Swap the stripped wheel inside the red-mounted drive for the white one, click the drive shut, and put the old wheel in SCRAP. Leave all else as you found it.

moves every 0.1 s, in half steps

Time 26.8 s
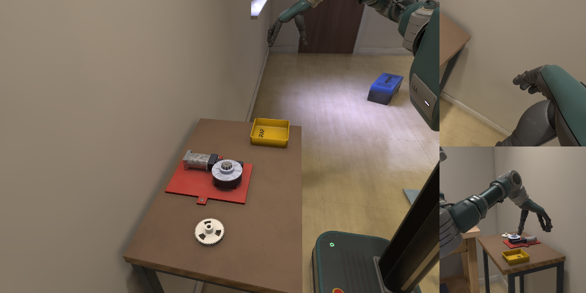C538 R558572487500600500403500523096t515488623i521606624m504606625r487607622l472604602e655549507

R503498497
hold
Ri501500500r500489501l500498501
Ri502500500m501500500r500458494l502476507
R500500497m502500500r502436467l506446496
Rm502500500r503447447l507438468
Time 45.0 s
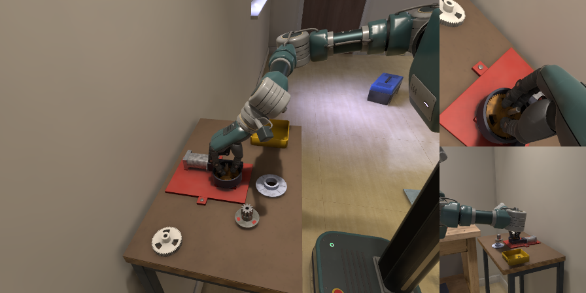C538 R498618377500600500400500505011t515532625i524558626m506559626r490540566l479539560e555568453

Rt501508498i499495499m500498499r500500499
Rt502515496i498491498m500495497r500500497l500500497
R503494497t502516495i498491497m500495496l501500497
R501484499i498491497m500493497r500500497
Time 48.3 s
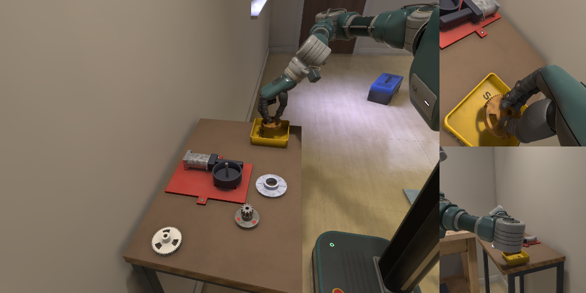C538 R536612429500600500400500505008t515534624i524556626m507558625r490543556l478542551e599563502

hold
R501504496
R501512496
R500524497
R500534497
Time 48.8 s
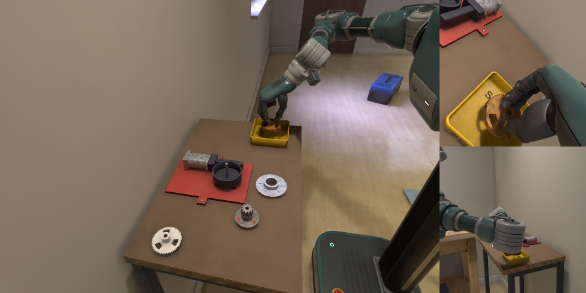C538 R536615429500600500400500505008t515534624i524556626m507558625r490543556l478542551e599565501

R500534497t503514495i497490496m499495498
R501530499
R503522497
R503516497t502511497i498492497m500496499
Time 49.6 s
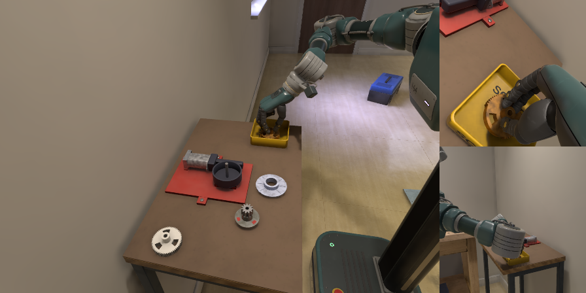C538 R536623429500600500400500505011t515532624i524558626m506560625r490543556l478542551e599569501

Rt500498500i500502500m500503500
Rt500495500i500507500m500506500r500499501l500499501
Rt500493500i500511499m501509500r500499502l500500503
Rt500495500i500509499m501506500r500498506l500499503
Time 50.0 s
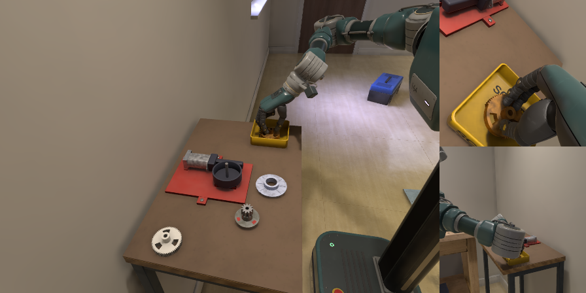C538 R536623428500600500400500505022t515528624i524564626m506565625r490542557l478541552e599569501

Rr500499504l501498506
Ri500501500r500498504
R501492499r500498503l500500503
R501476499r500499503l500500502
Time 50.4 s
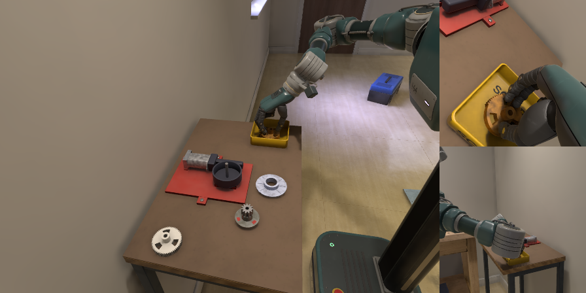C538 R536622428500600500400500505028t514525624i524569625m507568625r490540562l479539558e599569501

R500456494l500500502
R492436485500498500500r500500502
R483428468500496500500r500500502
R466440442500494500500
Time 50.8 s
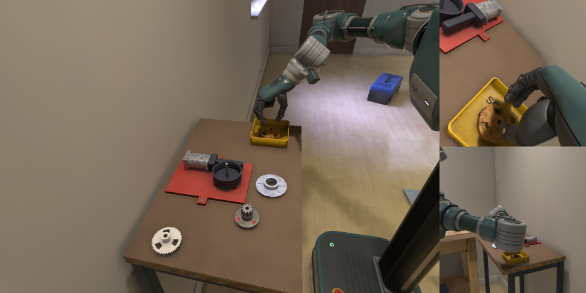C538 R534610426500600500400500503028t514525624i524568625m507568625r490539565l478539559e595564500

R454462423500492500500r500501501
R445482412500492500500
R445494409501492501500
R446498408501492501500
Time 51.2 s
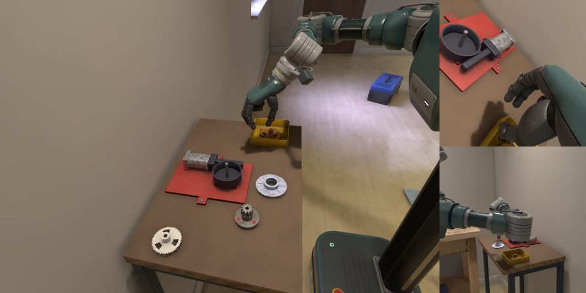C538 R522605408500600500400500497028t514525624i524568625m507568625r490540566l478539559e576563486

R446498408499492501500
R444498408499492501500
R444500408499492501500
R445500409500492500500
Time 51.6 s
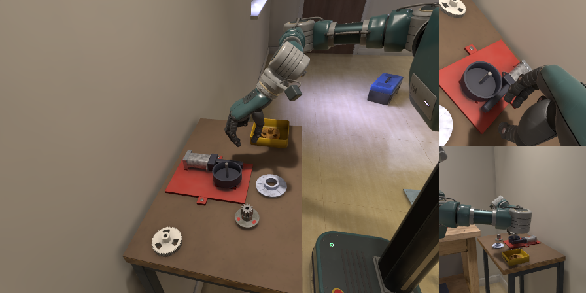C538 R510605388501600500400500491028t514525624i524568625m507568625r490540566l478539559e562563469

R445500409501490501500
R444498408500490503500
R445498409499492501500
R445498409499492501500
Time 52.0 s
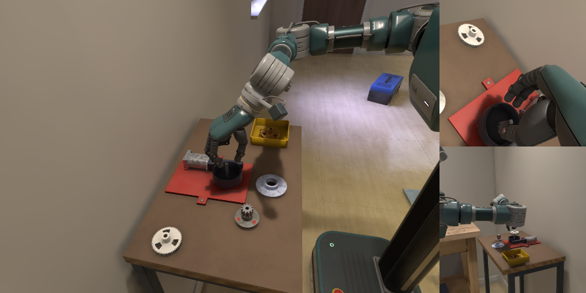C538 R497605369501600500401501485028t514525624i524568625m507568625r490540566l478539559e553562450

R446500408499492501500
R445502409499492501500e482472402
R444506410500492503500e490478399
R445514415500492503500
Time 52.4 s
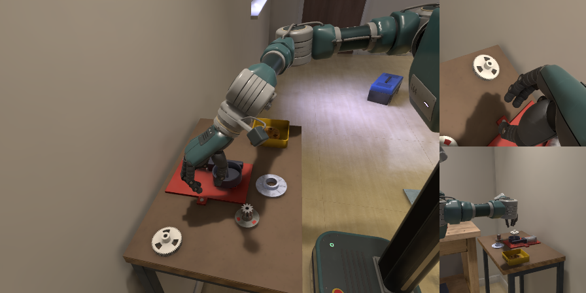C538 R485606349501600500402501478028t514525624i524568625m507568625r490540566l478539559e549557428

R454530423499492501500
R468544446499492501500
R482548472499492501500
R492540490499494501500
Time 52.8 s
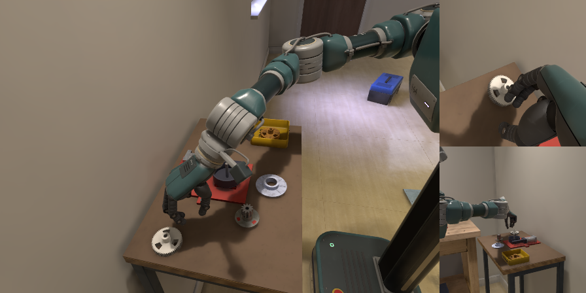C538 R477614337501600501404501472028t514525624i524568625m507568625r490540566l478539559e551561411

R499524499499496501500
R501510501
hold
hold
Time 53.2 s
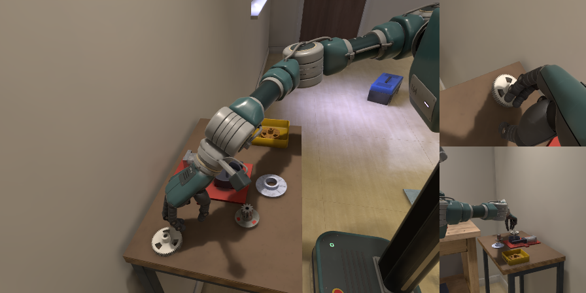C538 R477617337500600500404500471028t514525624i524568625m507568625r490540566l478539559e551563410

hold
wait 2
R504498504
hold
hold
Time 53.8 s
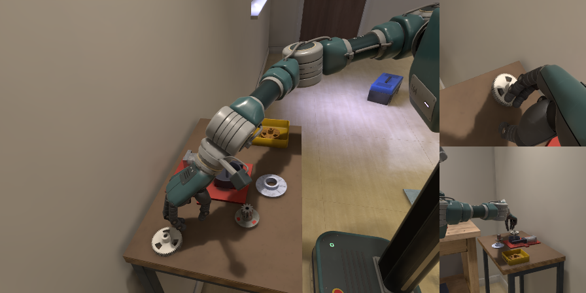C538 R477617337500600500404500471028t514525624i524568625m507568625r490540566l478539559e551563411

hold
B502501500
B509506500
B521513500
B530519500
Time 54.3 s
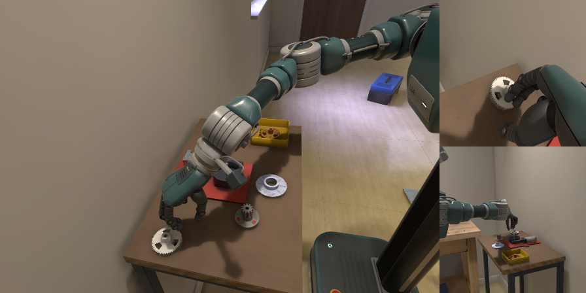C538 R473617336500600500404500471028t514525624i524568625m507568625r490540566l478539559e547563409

R496506496500500500500 B531520500
B524516500
B512507500
hold
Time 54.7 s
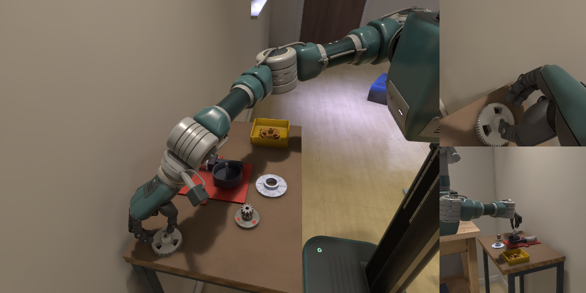C538 R460618331501600500404501471028t514525624i524568625m507568625r490540566l478539559e535563405

hold
hold
hold
hold
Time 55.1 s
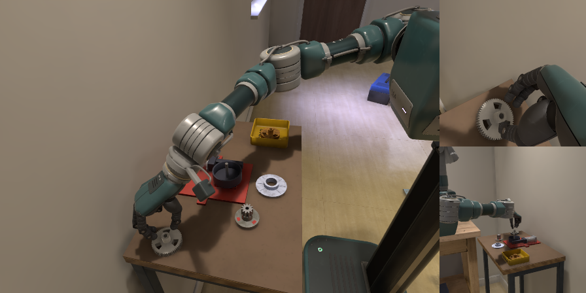C538 R462617332500600500404500471028t514525624i524568625m507568625r490540566l478539559e536563406

R500500500
hold
hold
R504506504
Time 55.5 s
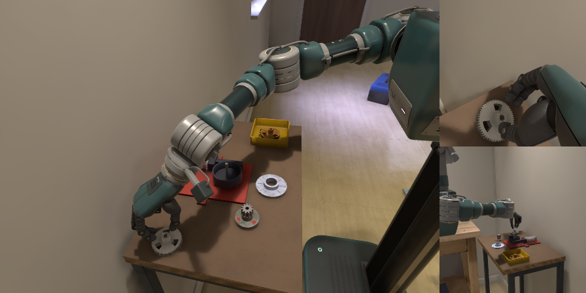C538 R462617332500600500404500471028t514525624i524568625m507568625r490540566l478539559e535563406

R506516505
R506524505
R504524501t501503500i500498500m500497500
R503520500t501506500i500495500m500495500
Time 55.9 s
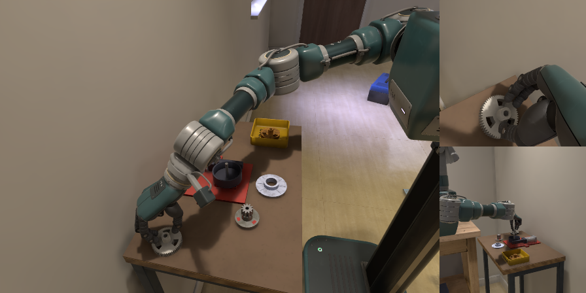C538 R462622333500600500404500471028t515525624i524568625m507568625r490540566l478539559e536566407

R503512500m500495500
R503506500t500505500i500495500m500495500
R503504500t500504500i500495500m500495500
Rt500504500i500495500m500495500
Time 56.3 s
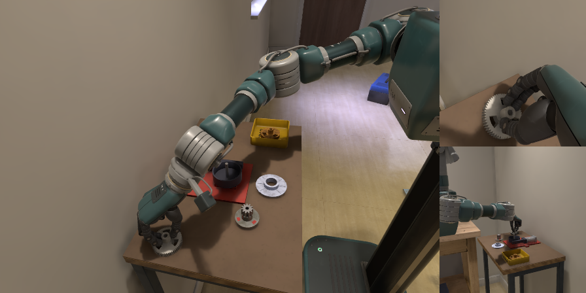C538 R462624332500600500404500471015t515532624i524562625m507562625r490540566l478539559e536567406

Rt500504500i500495500m500495500
Rt499500500i500495500m500500499
Ri500495500m500500499
Rt500507498i499498499m499496498
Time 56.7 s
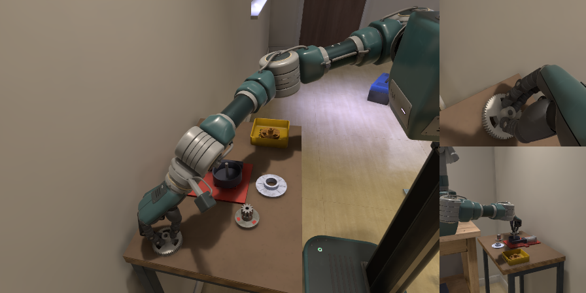C538 R462624332500600500404500471012t515532625i525557626m507560625r490540566l478539559e536567406

Rt502515496i498496498m499492498r500500497l501500498
R501496501i498497498
R501486501t502514496i499495498r500500497l501500497
R503472500t501514495i499493497m500493497r500500497
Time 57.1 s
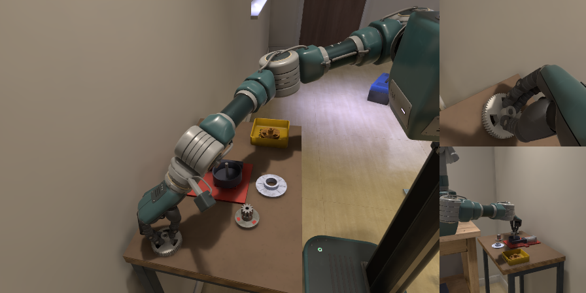C538 R462623332500600500404500471009t516535625i524558625m506559626r490540563l479540557e536566406

R506450503500502500500r500500497l500500498
R509432508500506500500r500500497l500500498
R516420521500510500500t500516495m500491496r500500497l500500498
R528422534500512500500t501518494i498492497l500501498
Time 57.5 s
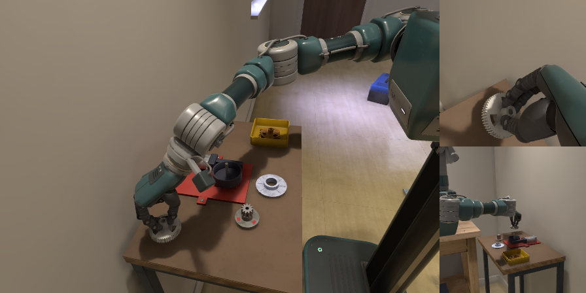C538 R464608335500600500403500476008t516535624i524557625m506559626r491540559l479540554e534557414

R543444553500512500500t501519493i498491497m500490495r500501497l500501498
R555470570500512500500l500501498e498492588
R562488581501514499500l500501498
R566498582501514499500r499501499
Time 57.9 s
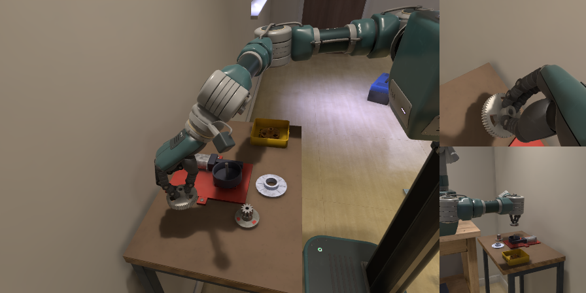C538 R474602348499600500401499484008t516535624i524557625m507559626r491541557l478541552e534555428

R567500581501512499500
R566502582501512499500
R563502579501512499500r500502499
R561502575501514499500
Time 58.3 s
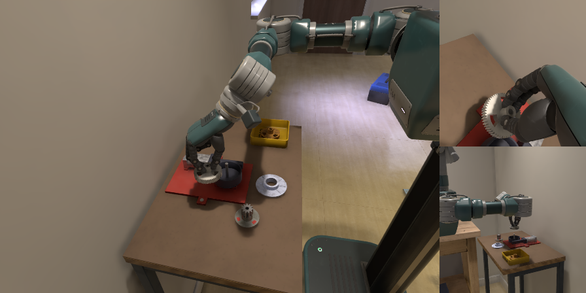C538 R488602365499600500400499494008t516535624i524557625m507559626r490542556l478541552e538554447

R554506563501514499500
R540510548501512499500
R525512529500510497500
R513512515501508499500t501516494i498492497m499491496l500501499e506516511
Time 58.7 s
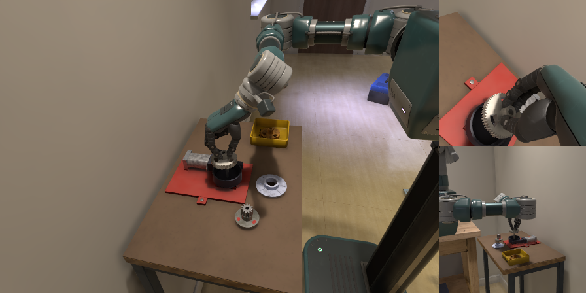C538 R497604377499600499400499503008t516535624i524557625m507559626r490543556l478541551e542555457

R507508504501504499500t500513496i498494498m499492497e501510501
Re500502500
hold
hold
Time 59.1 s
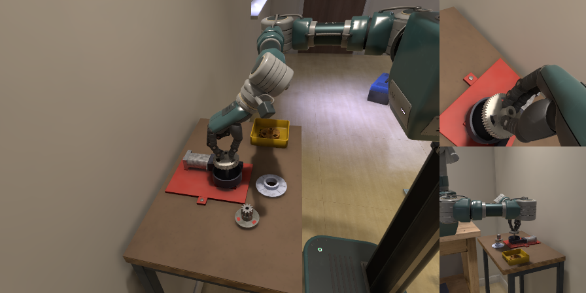C538 R498605377500600500400500505008t515535624i524558625m506559626r490543556l478542551e542556457

hold
hold
R501500496
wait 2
R503500497
hold
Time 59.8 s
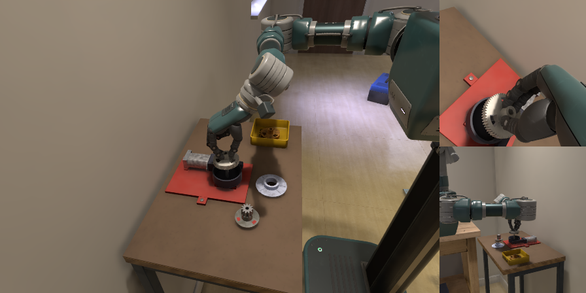C538 R498605377500600500400500505008t515535624i524558625m506559626r490543556l478542551e542556457

hold
R503504494507500501500
R504510493513500504500
R503514494511500502500
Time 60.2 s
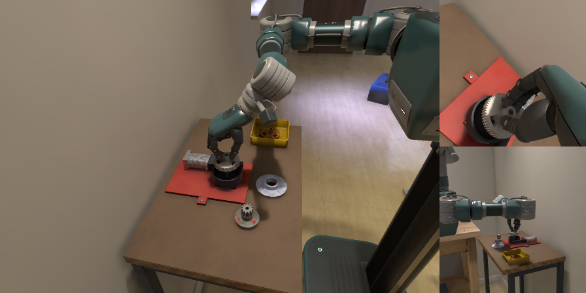C538 R498606377499600506400499505008t515535624i524558625m506559626r490543556l478542551e541556455

R501514499
R501520499
R501526499
R503532497
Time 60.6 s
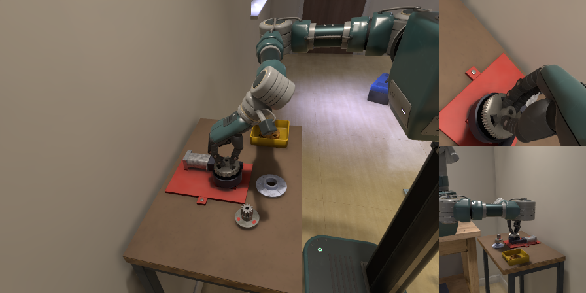C538 R498611377499600507400499505008t515535624i524558625m506559626r490543556l478542551e541558454

R503532497
R501530499
R501524499
R501518499
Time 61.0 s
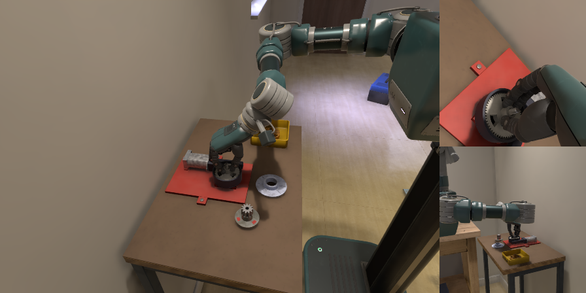C538 R498617377499600507400499505008t515535624i524558625m506559626r490543556l478542551e541561454

R501512499t500510496i499495498m500494497
Rt500503499i500498499m500498499
R503502497t500499500i500501500m500501500
Rt500499500i500502500m500502500
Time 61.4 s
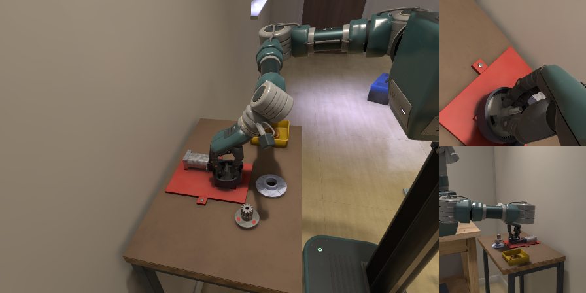C538 R498619377499600507400499505011t515533625i524558625m506560626r490543556l478542551e541562454

Rt500499500i500502500m500502500
Rt500498500i500503500m500502500
Rt500495500i500506500m500506500r500499501l500499501
Rt500494500i500507500m500507499r500499502l501497503
R501496499r500498506l501497504
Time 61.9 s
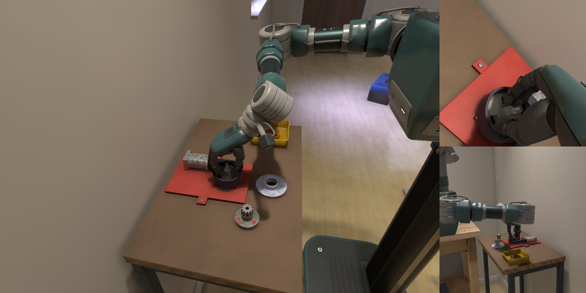C538 R498619377499600507400499505021t515529625i524564625m506565626r490542557l478541552e541562454

R501484499m500502500r500499504l500499504
R501468499r500497504l500500503
R501452499r500499505l500500502
R502446491t500496500i500503500m500503500
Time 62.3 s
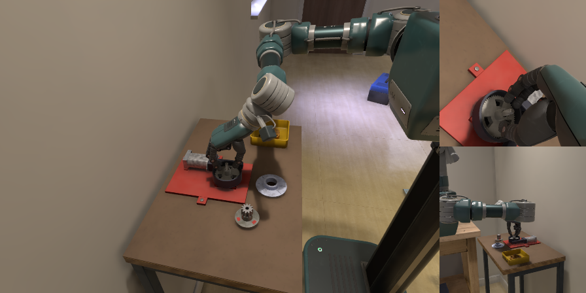C538 R498613377499600507400499505026t515526624i524567625m506568626r490539562l478540556e541558454

R509456476499502501500t500493500i500507500m500507500l501500502
R516470453497502500500
R525482425496502499500m500504500r500500501e479504440
R530492408l500500502e477512419
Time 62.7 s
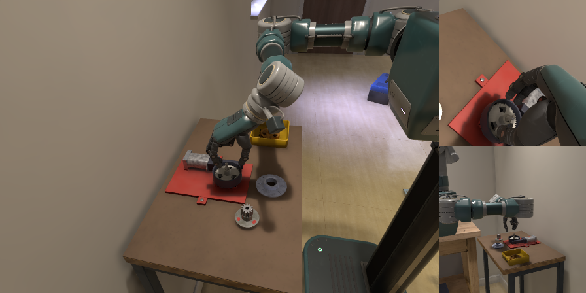C538 R501605368499600504400499506039t515520624i524574625m506574626r490540566l479540558e538556446

R532504399497504500500
R531516407496504499500
R526530427496504499500
R518536451
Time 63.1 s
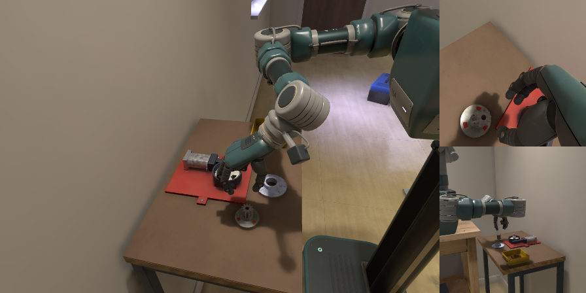C538 R507609348500600502400500509040t515520624i524574625m506574626r490540566l479540559e534559429

R510532477497502500500
R505522491497502500500
R504512498
hold
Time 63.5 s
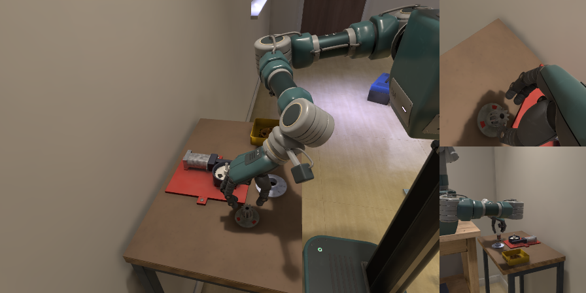C538 R508614345500600500401500510040t515520624i524574625m506574626r490540566l479540559e534562425

hold
R500498500
hold
hold
R501498501
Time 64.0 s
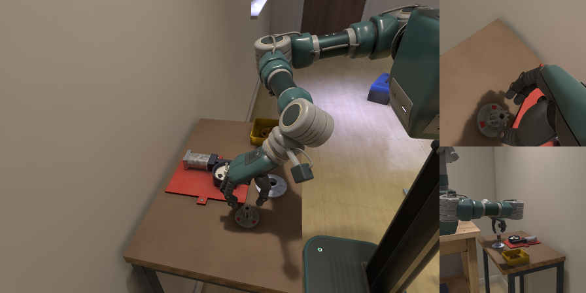C538 R508614345500600500401500510040t515520624i524574625m506574626r490540566l479540559e534562426

hold
hold
hold
R501506499
R503514497
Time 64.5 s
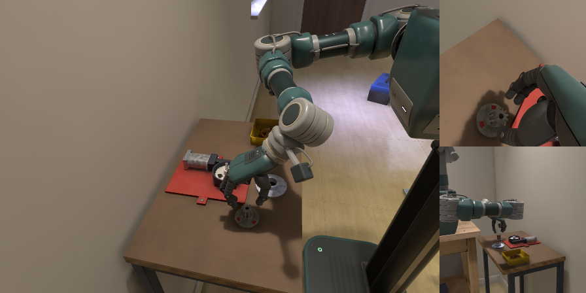C538 R508614345500600500401500510040t515520624i524574625m506574626r490540566l479540559e534562426

R504526498
R504532498t500503500i500498500m500497500
R503526500t500506500i500495500m500494500e503526503
R501516499e504532504
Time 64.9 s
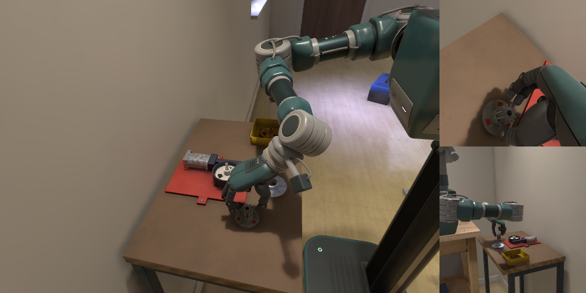C538 R508620345500600500401500510035t515522624i524572625m506572626r490540566l479540559e535566425

R501508499t500505500i500496500m500494500e504526504
Rt500504500i500496500m500494500e504518501
Rt500504500i500496500m500494500
Rt500504500i500496500m500494500
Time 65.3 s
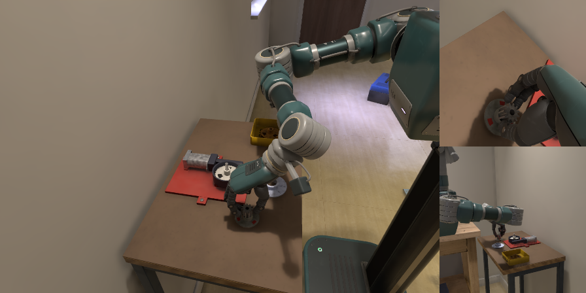C538 R508621345500600500401500510024t515527625i524567625m506565626r490540566l479540559e536570425

Rt500499500i500495500m500499499
Rm500500499
Rt500500499i500495500
Rt500506499i499499500m500497499
